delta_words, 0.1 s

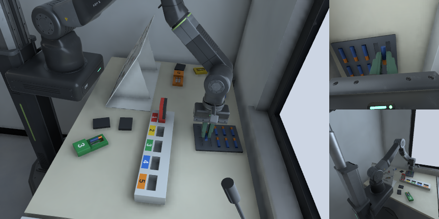R 181 619 620, 0 100 0, -100 0 6, 9. Base. Camera 675, 3 64 77, 100 -5 0

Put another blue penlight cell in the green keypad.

R left 53 up 13 near 7 cw 6 close 9
